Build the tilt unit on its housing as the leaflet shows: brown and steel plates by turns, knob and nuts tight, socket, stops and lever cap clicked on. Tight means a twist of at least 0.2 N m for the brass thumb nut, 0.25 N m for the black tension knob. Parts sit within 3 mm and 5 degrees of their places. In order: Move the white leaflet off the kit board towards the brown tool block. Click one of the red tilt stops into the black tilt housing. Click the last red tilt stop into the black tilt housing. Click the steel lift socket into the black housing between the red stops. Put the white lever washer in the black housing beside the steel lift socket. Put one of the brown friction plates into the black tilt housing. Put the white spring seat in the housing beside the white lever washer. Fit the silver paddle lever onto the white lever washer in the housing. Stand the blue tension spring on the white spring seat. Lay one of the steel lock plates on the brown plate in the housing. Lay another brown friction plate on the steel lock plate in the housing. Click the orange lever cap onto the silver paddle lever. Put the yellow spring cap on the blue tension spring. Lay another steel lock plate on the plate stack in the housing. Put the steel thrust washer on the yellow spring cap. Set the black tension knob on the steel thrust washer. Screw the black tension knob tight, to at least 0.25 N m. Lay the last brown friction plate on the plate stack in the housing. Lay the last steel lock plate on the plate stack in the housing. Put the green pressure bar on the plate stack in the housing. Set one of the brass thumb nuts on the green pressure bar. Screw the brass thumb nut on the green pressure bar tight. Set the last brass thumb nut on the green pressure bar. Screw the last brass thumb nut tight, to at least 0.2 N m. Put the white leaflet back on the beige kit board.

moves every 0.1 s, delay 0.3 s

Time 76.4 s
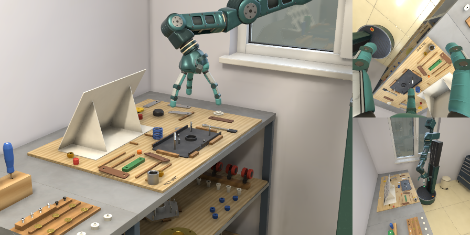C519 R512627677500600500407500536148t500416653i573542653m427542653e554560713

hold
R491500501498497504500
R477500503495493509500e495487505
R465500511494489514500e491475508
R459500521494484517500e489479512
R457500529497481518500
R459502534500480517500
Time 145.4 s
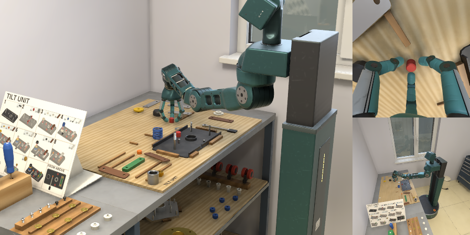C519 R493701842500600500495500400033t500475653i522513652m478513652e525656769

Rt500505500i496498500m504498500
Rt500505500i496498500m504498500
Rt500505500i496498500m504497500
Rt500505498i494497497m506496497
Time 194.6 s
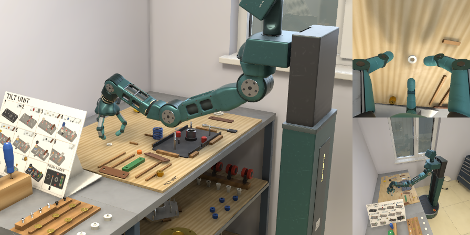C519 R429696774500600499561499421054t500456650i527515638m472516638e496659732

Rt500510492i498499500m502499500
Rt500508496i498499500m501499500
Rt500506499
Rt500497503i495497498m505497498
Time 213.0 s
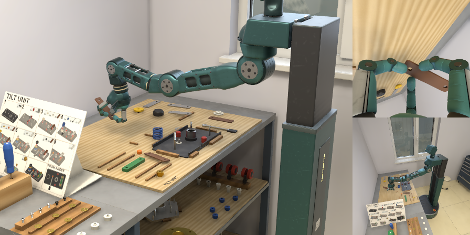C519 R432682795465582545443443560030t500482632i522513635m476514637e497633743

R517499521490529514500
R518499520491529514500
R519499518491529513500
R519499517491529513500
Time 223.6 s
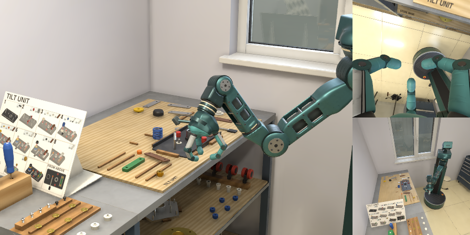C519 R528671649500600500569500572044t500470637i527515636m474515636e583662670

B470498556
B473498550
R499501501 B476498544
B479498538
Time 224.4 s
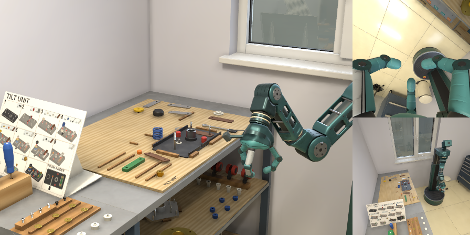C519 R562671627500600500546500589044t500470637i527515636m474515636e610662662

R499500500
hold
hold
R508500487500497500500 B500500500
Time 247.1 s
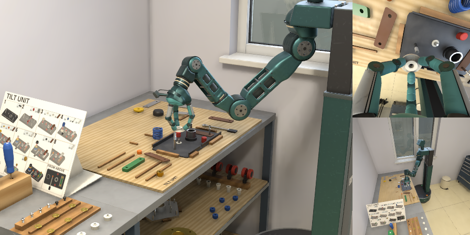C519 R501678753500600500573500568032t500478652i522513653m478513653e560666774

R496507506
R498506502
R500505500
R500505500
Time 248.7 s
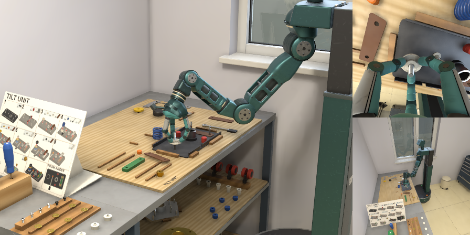C519 R497696758499600499573501568032t500478652i522513653m478513653e567673778

hold
hold
hold
Rt500509496i487492494m513492494
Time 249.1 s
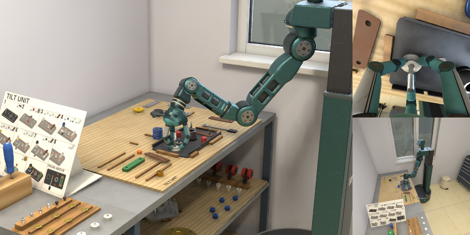C519 R497700758499600499573501568032t500478652i522513653m478513653e568674779

Rt500501499i495497498m505497498
Rt500495500i501501500m499501500
Rt500494500i502501500m498501500
R500500500i503502500m497502500
Rt500498500i502501500m498501500
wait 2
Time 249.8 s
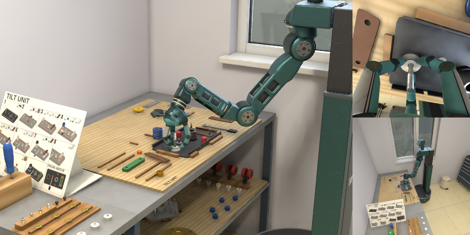C519 R498700758499600499573501568037t500473652i523513653m477513653e569674779

hold
R500499500
R500495500e500495500
R500490500e500490500
R500485500e500485500
R500481500e500481500
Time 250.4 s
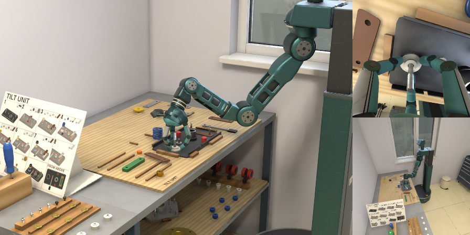C519 R497699758499600499573501568039t500472652i524514653m476514653e569674779

R500477500e499478500
R500473500e498477500
R500474500e498478500
R500477500e499479500
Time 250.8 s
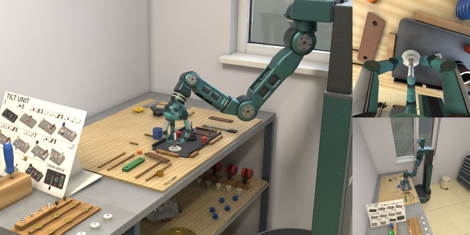C519 R497692758499600499573501568039t500472652i524514653m476514653e568666779

R500481500e501480500
R500481500e501479500
R500479500e500478500
R500478500e500478500
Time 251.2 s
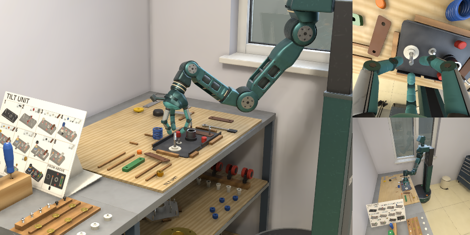C519 R497681758499600499573501568039t500472652i524514653m476514653e568657778

R500477500e500478500
R500479500e500479500
R500480500e500480500
R500481500e501480500
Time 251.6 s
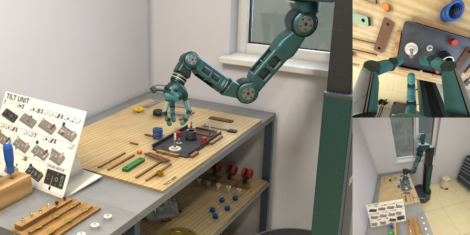C519 R497671758499600499573501568039t500472652i524514653m476514653e568648778

R500480500e501479500
R500478500e500478500
R501478500e500479500
R500478500e500479500
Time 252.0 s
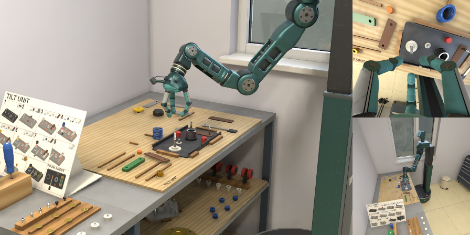C519 R497664758499600499573501568039t500472652i524514653m476514653e568639778

R500480500e500479500
R500479500e500479500
R500479500e500479500
R500479500e500479500
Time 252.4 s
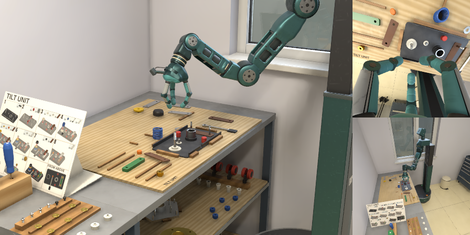C519 R497655758499600499573501568039t500472652i524514653m476514653e568630778

R500479500e500479500
R500480500e501479500
R500483500e502480500
R500488500e502484500
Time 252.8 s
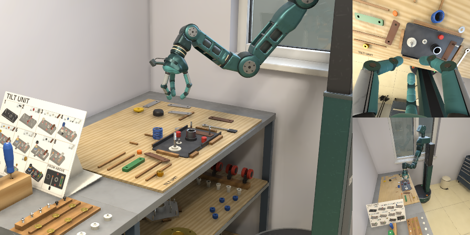C519 R497646758499600499573501568039t500472652i524514653m476514653e568621778

R501493500e502491500
hold
hold
hold
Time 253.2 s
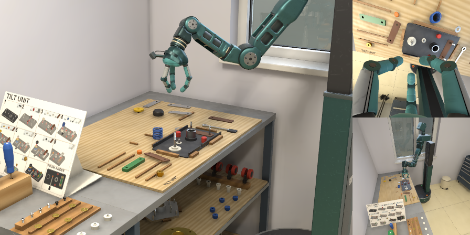C519 R497641758499600499573501568039t500472652i524514653m476514653e569614778

hold
R500517504500499500500t500501500i498499500m502499500
R501534509500497500500t500502500i497498499m503498499
R503544519500494500500t500507498i491495497m509495497
R503543529500491501500t500501500i498499500m502499500
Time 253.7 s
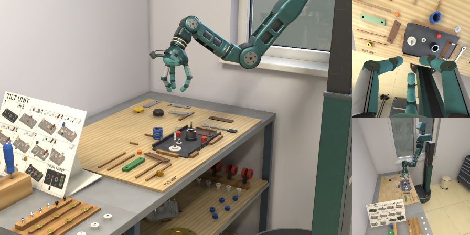C519 R497643758499600499573502569039t500472652i524514653m476514653e569615779

R506539537500489500500t500500501i502501501m498501501
R509534542500487500500t500498501
R511528545500485500500
R514525547501484500500
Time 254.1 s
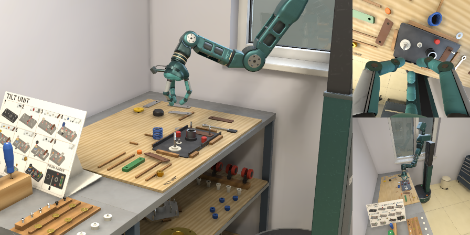C519 R499661769499600499564501577031t500475652i520512652m480511652e575619785

R516521548501483500500
R519520548501483500500
R521518548500482500500
R524516547500482500500
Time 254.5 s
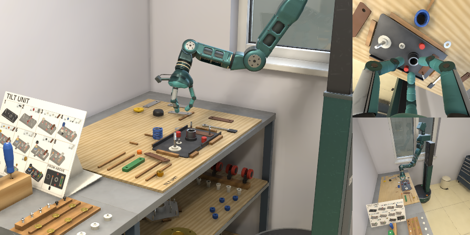C519 R506673791499600500542501591034t500474652i522513652m478513652e578620793

R526515546501482500500
R528516544501481499500
R531517542501481499500
R531518539500482499500
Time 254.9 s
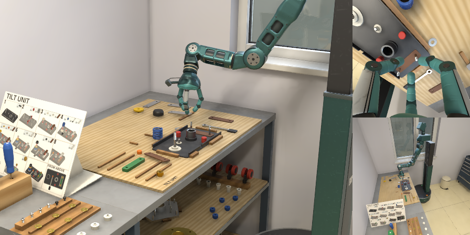C519 R515679809499600500520501598034t500474652i522513652m478513652e580620802

R527521530500485499500
R519521521501489500500
R511515510501494500500
hold
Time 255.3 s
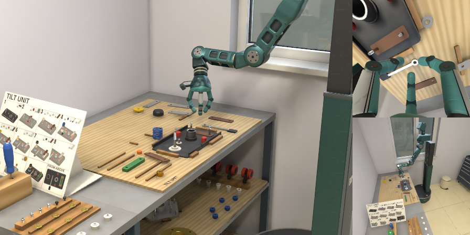C519 R527687825500600499495501600034t500474652i522513652m478513652e582619809

R500500500
hold
hold
hold
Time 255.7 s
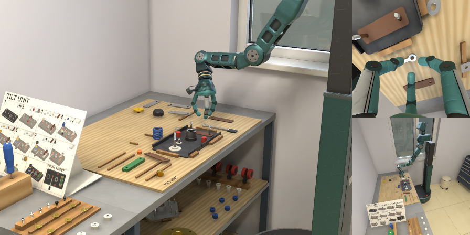C519 R530691827499600500489500599034t500474652i522513652m478513652e583619810

R500510502
R500520503500501499500
R500523503
R500521503500501500500
R500516502
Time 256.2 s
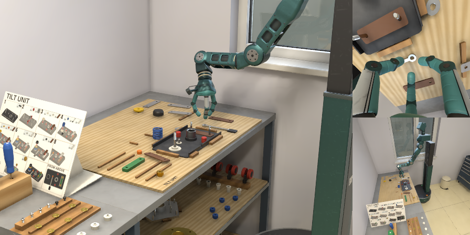C519 R530694828500600500490500599034t500474652i522513652m478513652e581618811

R501511500
R500505500
hold
hold
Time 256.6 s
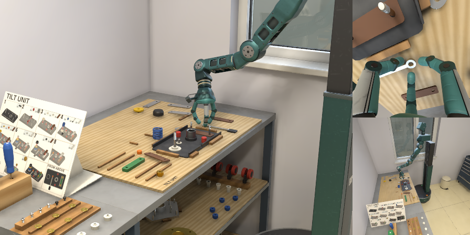C519 R530702829500600500491500600034t500474652i522513652m478513652e578615814

hold
Rt500505500i496498500m504498500
hold
Rt500505500i496498500m504497500
Rt500505500i496498500m504497500
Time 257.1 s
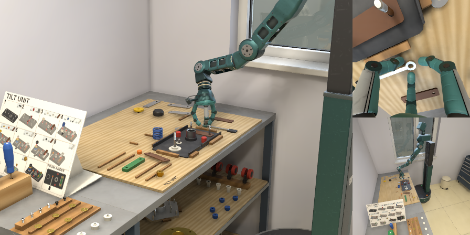C519 R530703829500600500491500600030t500477652i521512652m480512653e577615814

Rt500505500i496498500m504497500
Rt500502500i496498500m505497500
Rt500499500i496497500m500500499
Ri495497500m500500499
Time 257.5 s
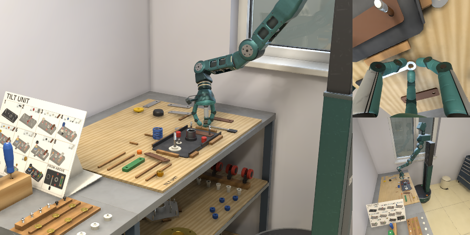C519 R530702829500600500491500600021t500481653i517510653m483510653e577615814

Rt500508497i493496496m509495496
Rt500518492i483490489m521488489
Rt500523488i476486482m528484482
Rt500522488i476486483m527484482
Rt500515491i481489486m521488485
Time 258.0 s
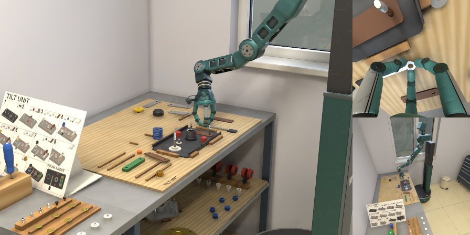C519 R530702829500600500491500600017t500482653i514508652m484509652e577615814

Rt500516491i480488486m522487485
Rt500517490i479488485m523487484
Rt500518490i478487484m524486483
Rt500519489i477487483m525486482
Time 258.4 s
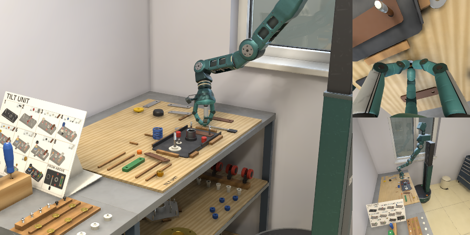C519 R530702829500600500491500600008t500487651i510506650m489506651e577615814

R500498499i476486482m526485481
R500488498t500520488i476486481m526485480
R495475493500498500500t500521487i475486480m527484479
R487465485500495500500t500519488i477487482m525485480
R480465474499493499500t500517490i480488485m523487483
R474471465499491499500i480489486
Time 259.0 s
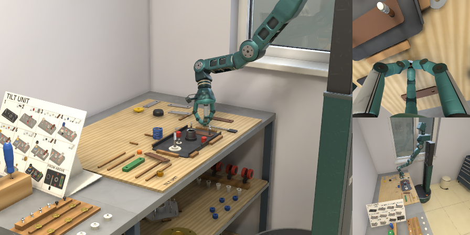C519 R530699828500600500491500600008t500487651i510506650m489506651e580617811

R471479458499491499500t500520488i477487483m526485480
R471484455499493498500t500522486i474485479m529483476
R474487452498496498500t500525484i472484476m531482473
R477489451498499499500
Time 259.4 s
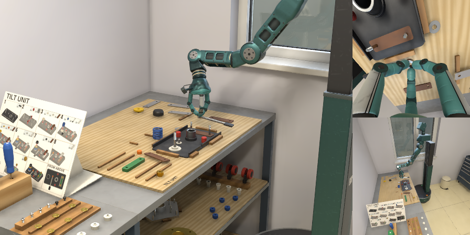C519 R521685816500600499480501598008t500487651i510506650m489507652e574616806

R480491449499502499500
R483491448499504498500
R486490452499505498500
R490490460499506499500
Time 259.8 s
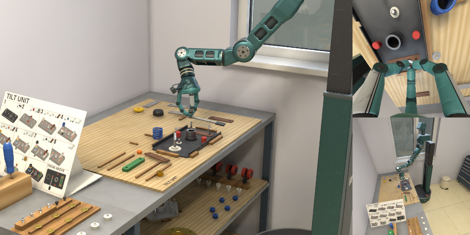C519 R509680793503600498476503597008t500487651i510506650m489507652e567612797

R493492472499505499500
R498496487
hold
hold
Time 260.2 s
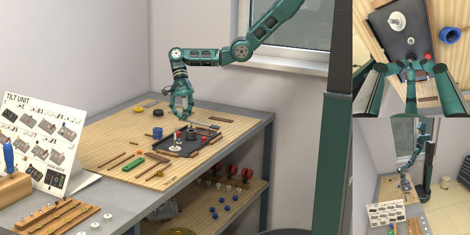C519 R505676777505600497483504598008t500486651i510506650m489507652e564611790

hold
hold
R500500500
R500505500e500505500
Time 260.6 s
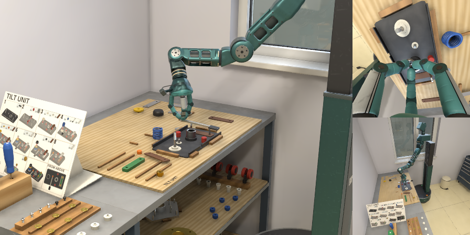C519 R504676775506600497484504599008t500486651i510506650m489507652e564611790

R500513500e500513500
R500520501e500520500
R500524500e500522500
R499525500e500522500
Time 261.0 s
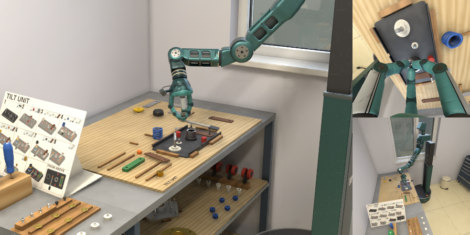C519 R504678775506600497484504599008t500486651i510506650m489507652e564613790

R500523500e500522500
R500516500e501522500
Re501512500
hold
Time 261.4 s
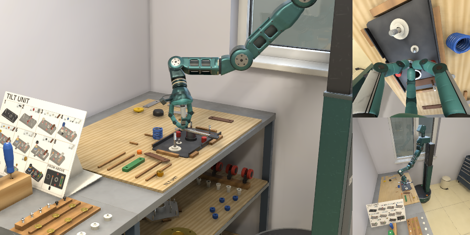C519 R504688775505600497484504599008t500486651i510506650m489507652e563623790

hold
hold
hold
R494506499500501500500
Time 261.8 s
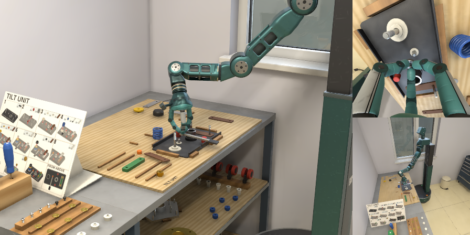C519 R504691775505600497484504599008t500486651i510506650m489507652e564626790

R489511498
R491511499
R496508500
R499507500
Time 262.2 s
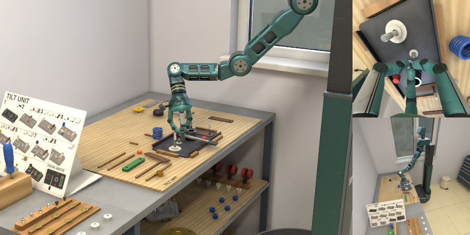C519 R502693775505600497485504599008t500486651i510506650m489507652e561623790

R500506500
R501505500
hold
hold
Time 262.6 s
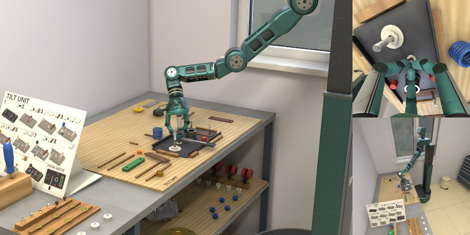C519 R501696775505600497485504599008t500486651i510506650m489507652e558620790

R501503498
hold
hold
R501499498
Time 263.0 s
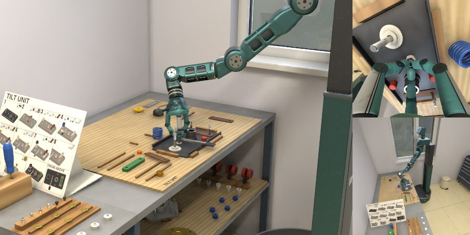C519 R501697775506600497485504599008t500487651i510506650m489507652e558620790

hold
R500500499
hold
R500500498
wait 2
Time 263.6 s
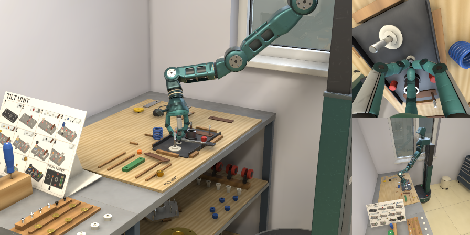C519 R501697775506600497485504599008t500487651i510506650m489507652e558620790

R501500498
hold
hold
R502500498
hold
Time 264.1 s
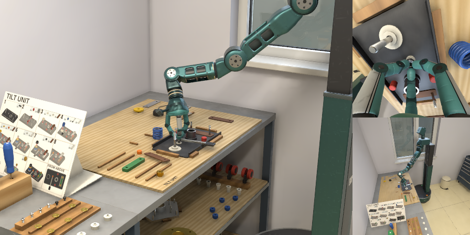C519 R501697775505600497485504599008t500487651i510506650m489507652e558620790

hold
R502500499
hold
hold
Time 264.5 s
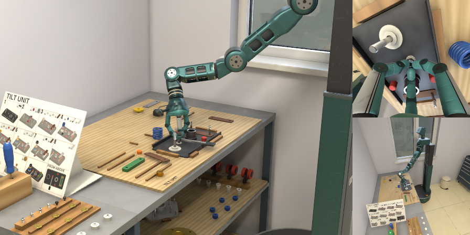C519 R501696775505600497485504599008t500487651i510506650m489507652e558620790

R502500500
R501500500
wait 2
R500500500
hold
R500500499
hold
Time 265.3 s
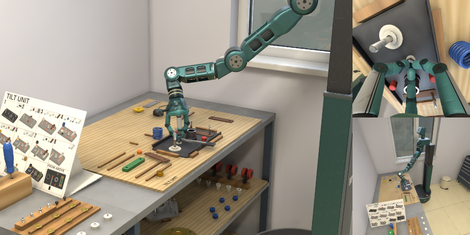C519 R501696775506600497485504599008t500487651i510506650m489507652e558620790

hold
hold
R501501499
hold
hold
R501501498
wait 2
R500500499500495500500
R499500500500492500500
R499501500
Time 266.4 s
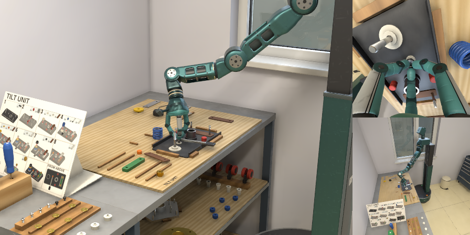C519 R501697775505600497485504599008t500487651i510506650m489507652e558620790

R500503500500502500500
R500503501500506500500
R500502501500506501500
R500501500500505501500
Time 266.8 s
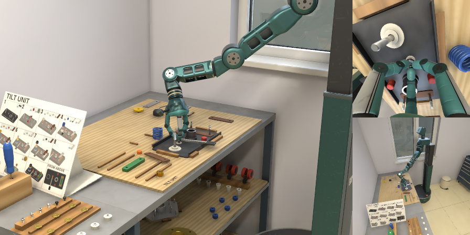C519 R501697775506600497478504598008t500487651i510506650m489507652e556617790

R500501500500506500500
R500501500500506500500
R500501500500505500500
R500501500500501501500
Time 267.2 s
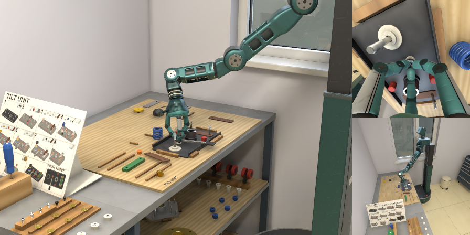C519 R501698775506600497488504599008t500487651i510506650m489506651e558620790

R500502500500496501500
R500504500500494500500
R499505500500495500500
R499504500i477487480
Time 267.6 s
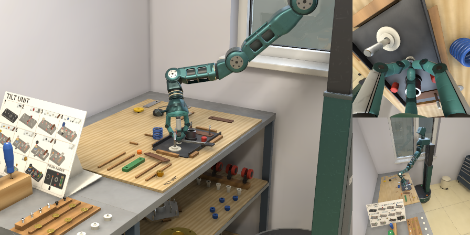C519 R501698775505600496491504599008t500487651i510506650m489507651e559621790

hold
hold
R499505500501500500500t500521486i481489484m528484477
Rt500510494i493496495m515492489
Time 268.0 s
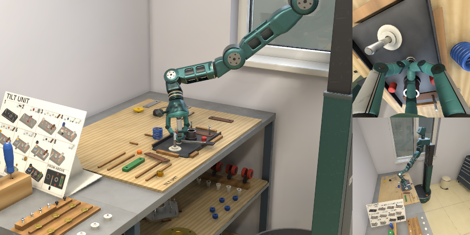C519 R501698775505600496485505599003t500487651i505503647m490506651e556618790

Rt500496500i509505504m498501499
Rt500491502i515508506m491505501
Rt500489502i517510507m490506502
Rt500489503i511506504m491505503
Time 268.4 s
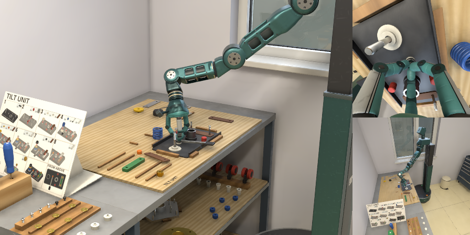C519 R501698775506600497485504599004t500487651i505503646m490506651e556618790

Ri503502501
R502500501t500500501
Rt500503500
Rt500503499m496502501
